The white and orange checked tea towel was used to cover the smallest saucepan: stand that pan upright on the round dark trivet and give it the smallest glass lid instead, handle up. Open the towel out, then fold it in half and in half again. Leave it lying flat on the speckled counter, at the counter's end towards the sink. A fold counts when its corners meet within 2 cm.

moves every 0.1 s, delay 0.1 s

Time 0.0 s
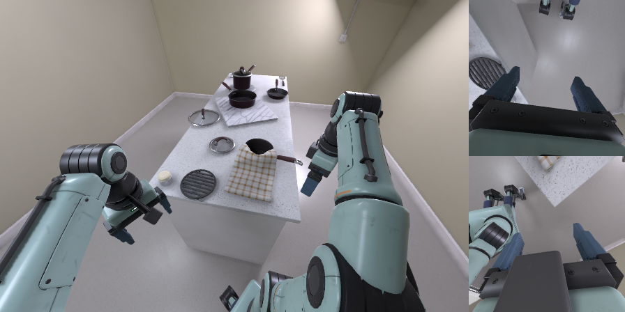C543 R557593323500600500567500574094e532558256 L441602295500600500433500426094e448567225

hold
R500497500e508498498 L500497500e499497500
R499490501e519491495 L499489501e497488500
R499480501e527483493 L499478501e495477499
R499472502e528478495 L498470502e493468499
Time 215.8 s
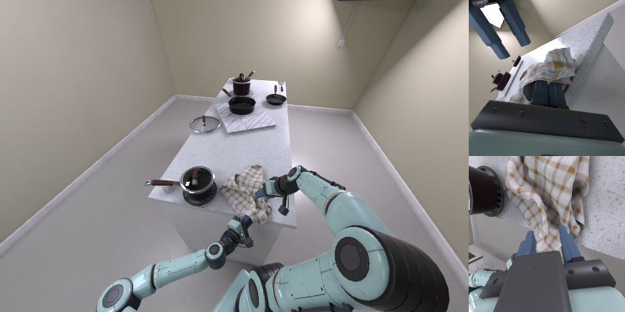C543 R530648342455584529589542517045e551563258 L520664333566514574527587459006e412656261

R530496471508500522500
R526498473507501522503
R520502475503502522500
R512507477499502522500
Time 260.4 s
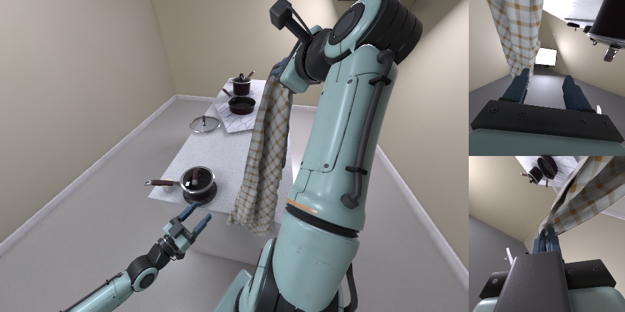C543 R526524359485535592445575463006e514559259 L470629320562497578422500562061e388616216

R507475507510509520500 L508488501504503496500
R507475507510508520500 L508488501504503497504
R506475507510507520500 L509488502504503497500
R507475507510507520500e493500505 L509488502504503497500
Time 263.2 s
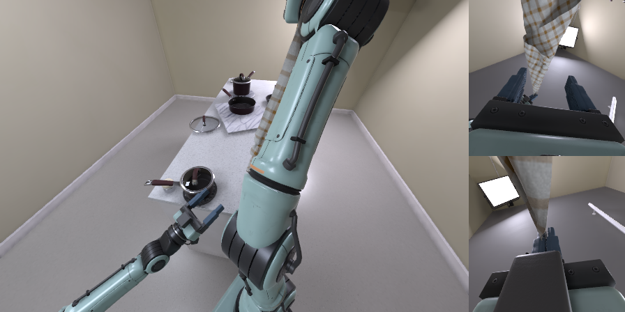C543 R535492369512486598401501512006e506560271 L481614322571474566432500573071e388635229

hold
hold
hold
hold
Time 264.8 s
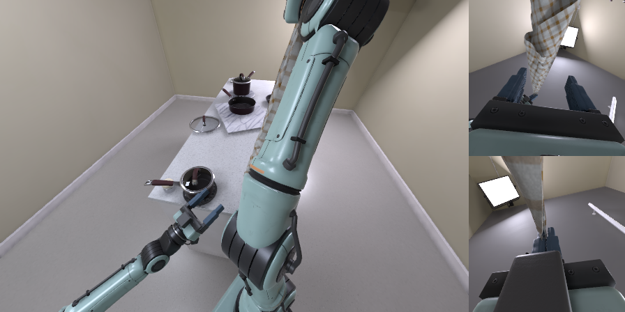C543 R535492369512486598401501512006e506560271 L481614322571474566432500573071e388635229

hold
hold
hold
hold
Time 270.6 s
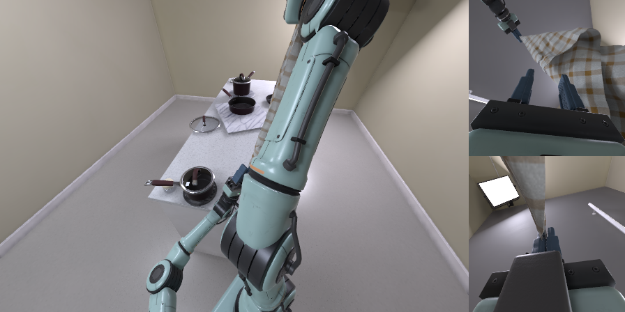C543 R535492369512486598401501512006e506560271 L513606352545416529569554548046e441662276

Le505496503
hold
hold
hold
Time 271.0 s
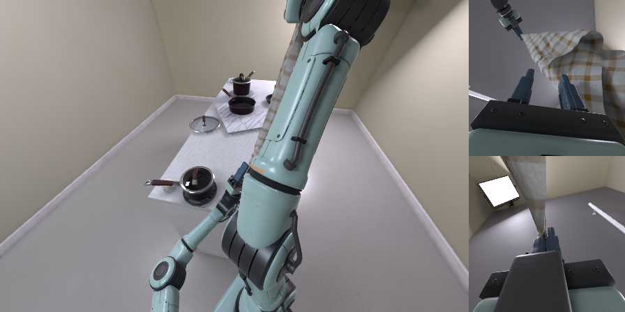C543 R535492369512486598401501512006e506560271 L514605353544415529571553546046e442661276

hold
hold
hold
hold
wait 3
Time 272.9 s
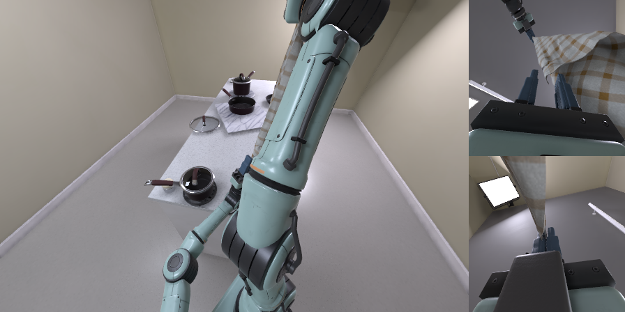C543 R535492369512486598401500512006e506560271 L516594355531407521578538550033e454651281

L506481504
L505483503
L503489502
hold
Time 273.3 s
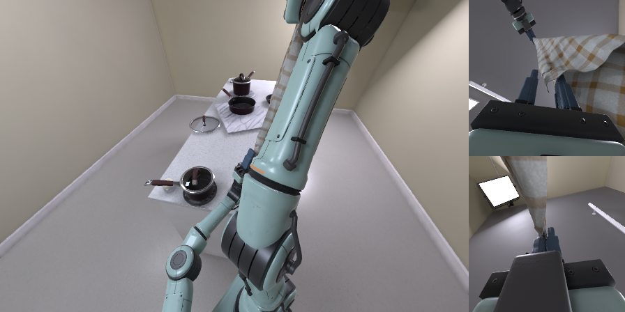C543 R535492369512486598401501512006e506560271 L518589356531407521578537550033e457647282

hold
hold
hold
hold
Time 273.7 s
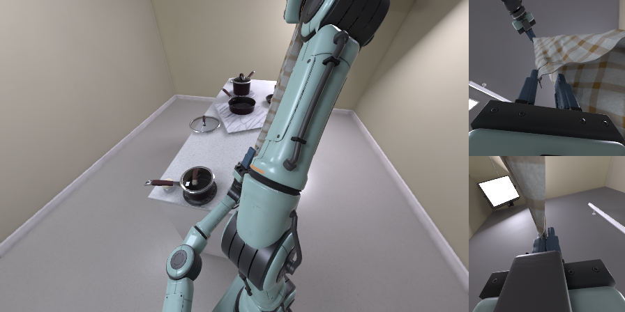C543 R535492369512486598401501512006e506560271 L518588356531407521578537550033e457647282

hold
hold
hold
hold
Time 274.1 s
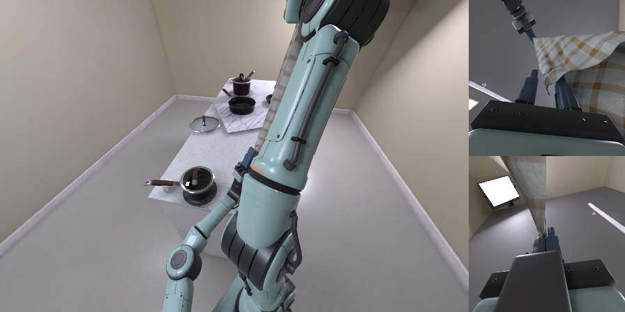C543 R535492369512486598401501512006e506560271 L518588356531407521578537550033e457647282

hold
hold
hold
hold
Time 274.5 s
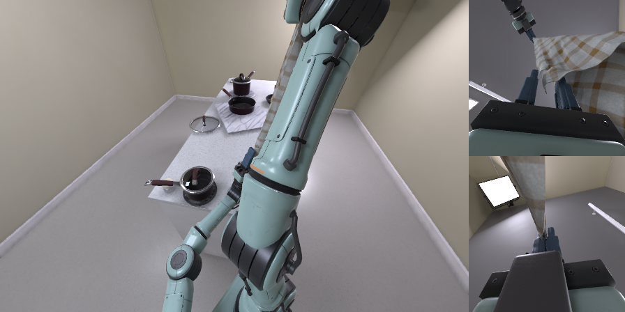C543 R535492369512486598401501512006e506560271 L518588356531407521578537550033e457647282

hold
hold
hold
hold
hold
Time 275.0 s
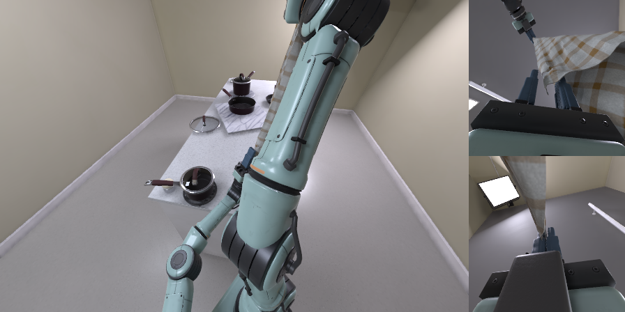C543 R535492369512486598401501512006e506560271 L518588356531407521578537550033e457647282

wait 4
L500500500500500500483
hold
hold
hold
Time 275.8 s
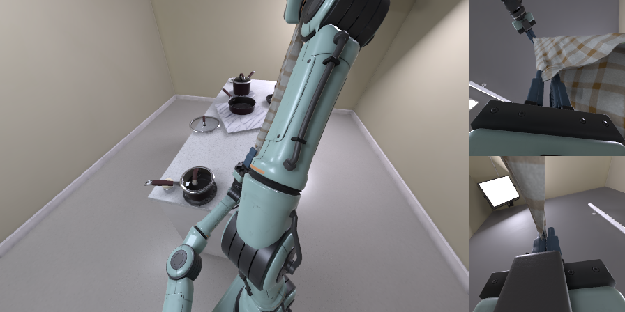C543 R535492369512486598401501512006e506560271 L518588356531407521578537550016e457647282

L500500500500500500484
hold
hold
hold
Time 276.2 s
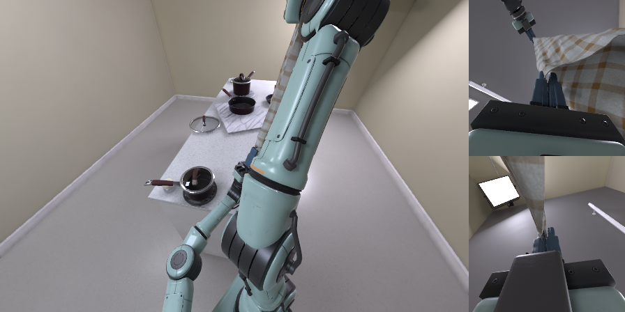C543 R535492369512486598401501512006e506560271 L518588356531407521578538550006e457647282

hold
R502500500 L500497498500499501500
R506500501500501501500 L499492495500497503500
R513501502501502501500 L496482490500493506500
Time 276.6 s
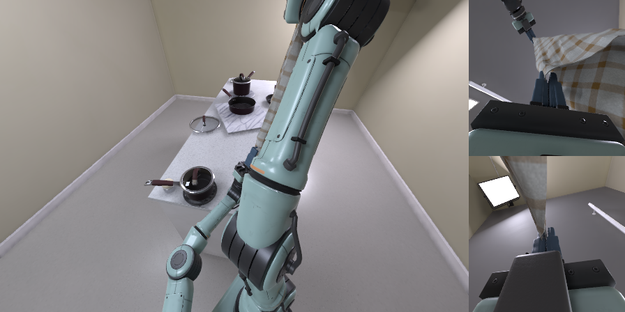C543 R535492369512486598401501512006e507560271 L518588355532407521577538551006e456647282

R520502502501504500500 L494471484501488510500
R526502503501505500500 L492463479501485513500
R529503503501505500500 L493459476502484515500
R532503504501505500500 L494459476502484516500
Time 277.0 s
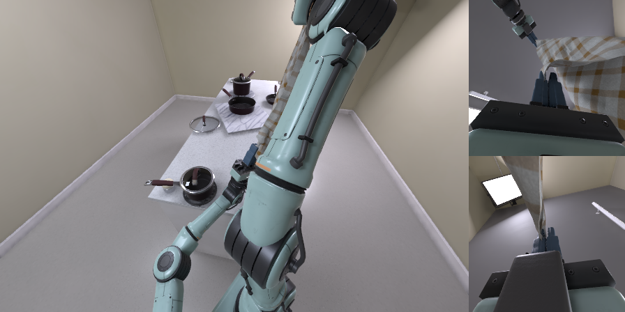C543 R542492370516486598401500516006e509559272 L516578350539411525565546561006e443643280

R534504503502505500500 L497459477503484516500
R537505504502506499500 L499459479504484516500
R539505503502507499500 L501459480505484516500
R542506504502508499500 L503459481505485517500
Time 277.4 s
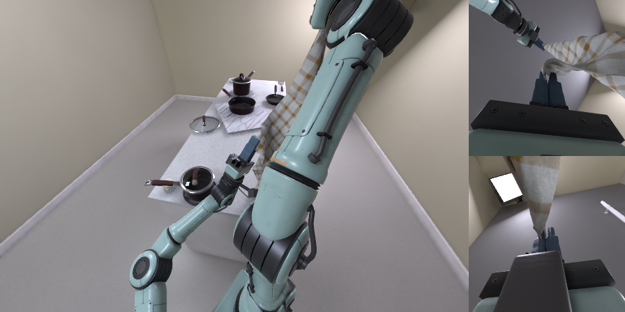C543 R553494371522483596403500522006e512559273 L515564343549419530543553573006e433635276

R544507504502508499500 L505459482506485517500
R545508504502508500500 L507459483506485517500
R545508503502508499500 L507459484507485516500
R545508503502508499500 L508459484507485516500
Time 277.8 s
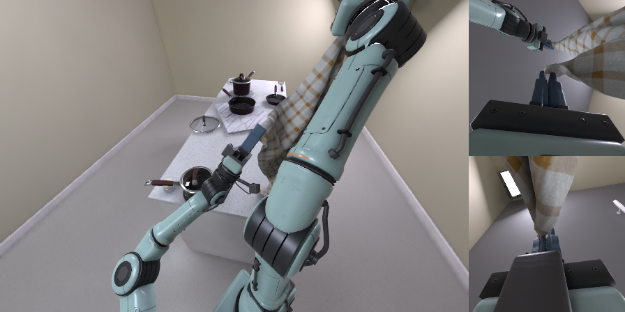C543 R568496372531481593405500531006e517559275 L516550337559427535518554582006e430624273

R545507503503508499500 L507459484507486516500
R545508503503507499500 L508459484507486516500
R545508503503507499500 L508460484507486516500
R544509502502507499500 L511462484508486516500
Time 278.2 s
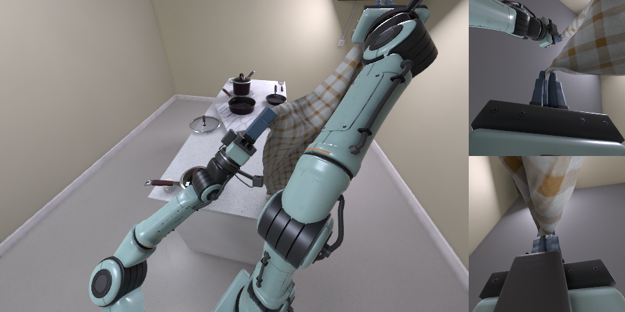C543 R582498373538478590408500539006e521559277 L519538332565434539498549587006e428611269

R543509500502507500500e515502512 L513464484509486516500
R542509498501506500500 L516467484510487517500
R541510497501506500500 L518470485511489517500
R540511496500505500500 L522472484512490517500
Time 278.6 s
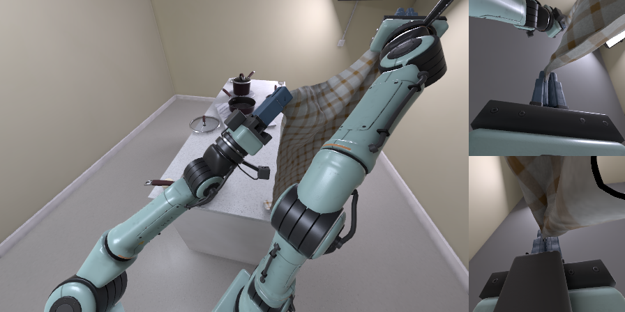C543 R598502373545476586411500546006e528560281 L524524326571444543472535590006e432591258

R539511495500504500500 L524474484513491516500
R538511495500504500500 L524475485513490516500
R537510494500504500500 L523477485513491515500
R532509495 L520480487511492513500
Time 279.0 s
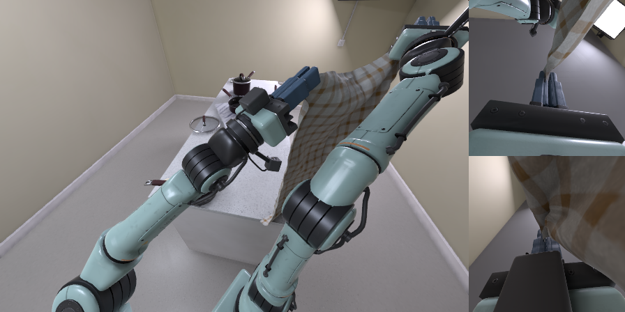C543 R612506371549476584414500551006e534561284 L532515320576452544457514589006e440589261

R525508496500503500500 L515485489508494510500
R515505498 L509490493505496507500
hold
hold
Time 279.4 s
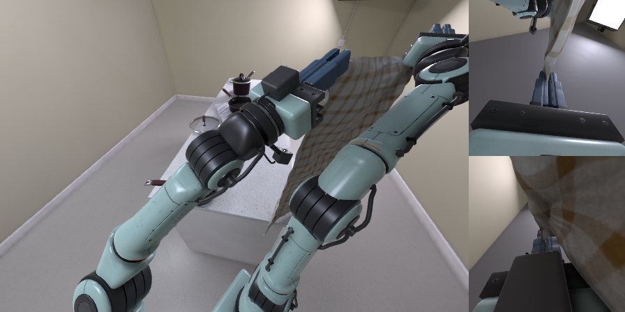C543 R619508370551476582415500553006e537562286 L537510317578457545451501587006e445587261

L500500500
hold
hold
hold
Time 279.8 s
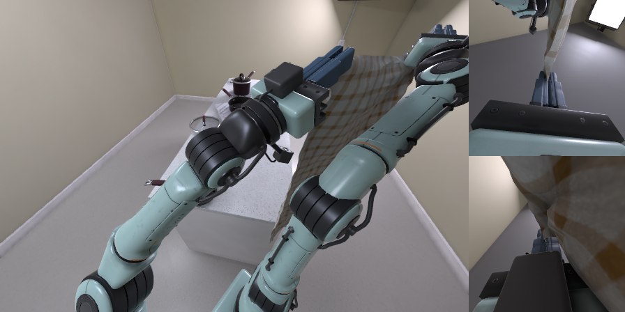C543 R620508370552476582415500553006e537562286 L537510317578457545450500587006e446587261

hold
hold
hold
hold
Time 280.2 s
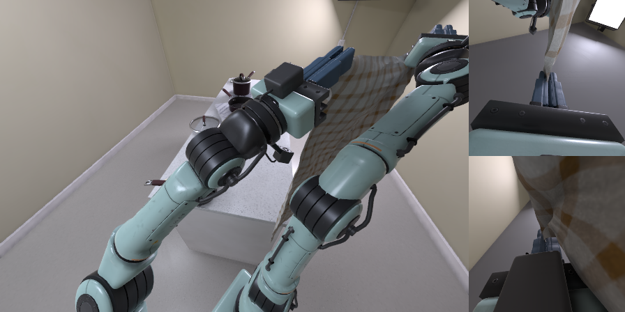C543 R620508370552476582415500553006e537562286 L537510317578457545450500587006e446587261

hold
hold
hold
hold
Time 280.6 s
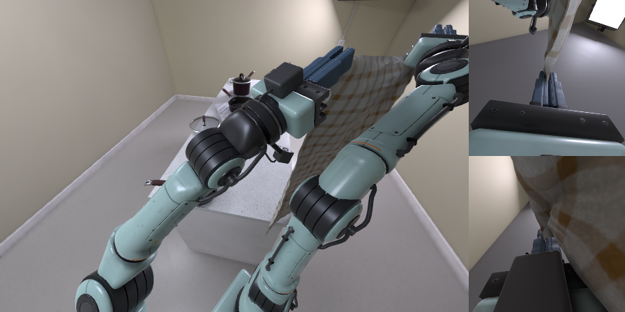C543 R620508370552476582415500553006e537562286 L537510317579457545450500587006e446587261

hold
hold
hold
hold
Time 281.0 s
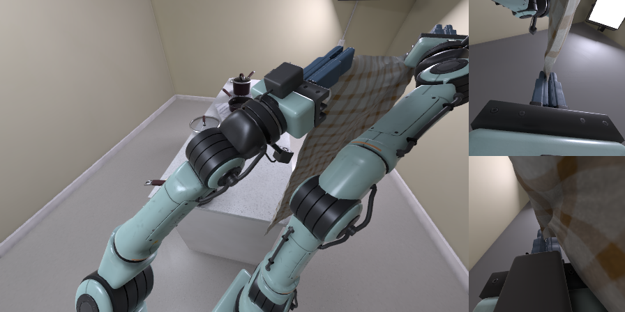C543 R620508370552476582415500553006e537562286 L537510317578457545450500587006e446587261

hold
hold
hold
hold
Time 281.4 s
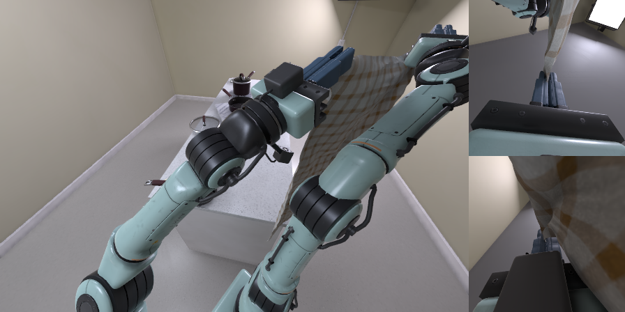C543 R620508370552476582415500553006e537562286 L537510317579457545450500587006e446587261

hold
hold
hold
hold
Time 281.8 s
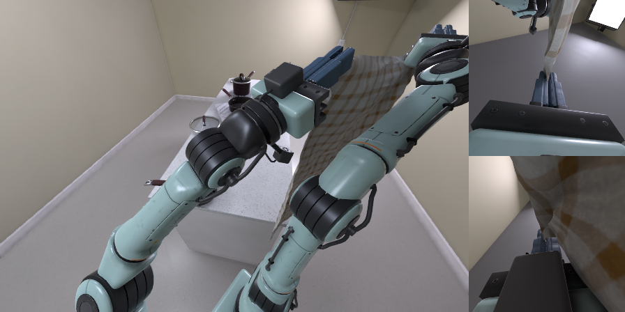C543 R620508370552476582415500553006e537562286 L537510317578457545450500587006e446587261

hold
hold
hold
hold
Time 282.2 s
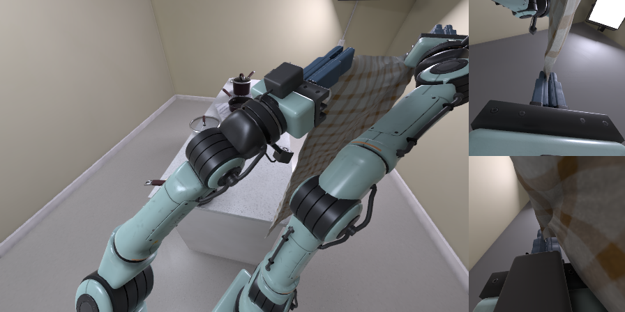C543 R620508370552476582415500553006e537562286 L537510317578457545450500587006e446587261

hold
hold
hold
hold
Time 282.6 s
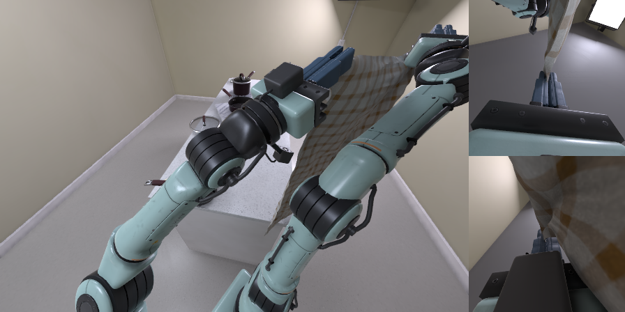C543 R620508370552476582415500553006e537562286 L537510317578457545450500587006e446587261

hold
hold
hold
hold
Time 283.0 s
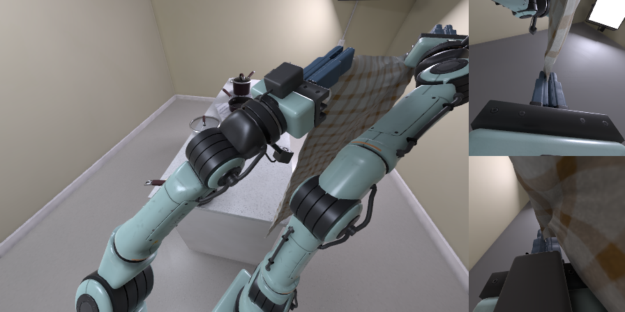C543 R620508370552476582415500553006e537562286 L537510317578457545450500587006e446587261

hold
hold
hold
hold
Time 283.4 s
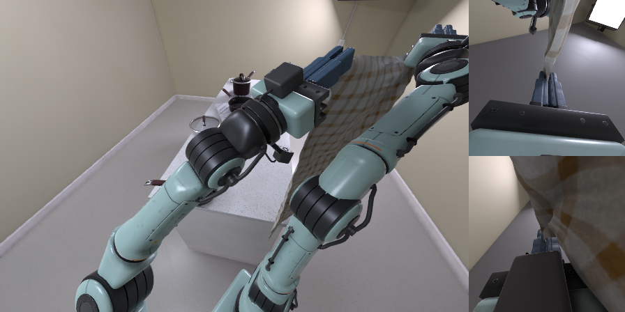C543 R620508370552476582415500553006e537562286 L537510317578457545450500587006e446587261

R500505500 L500504500502500500500
R500511500499500501500 L500509500503500500500
R500517500498500501500 L500515501504499499500
R500519500497500501500 L499517501504499499500
R500520501497500502500 L500519500505500499500e484499493
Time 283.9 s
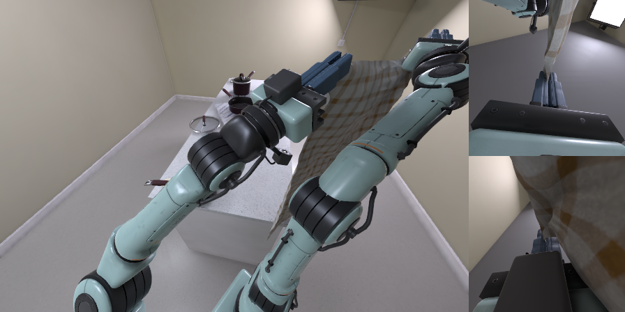C543 R620512370552478582415500553006e535561283 L537513317578455544450498586006e442587260

R500520500497500502500 L500520500505500500500e488510504
R496523506497499502500 L497522505506499500500e490521513
R491527515497498502500 L490524514507497501500e490526516
R484529525497496502500 L484527525508495502500
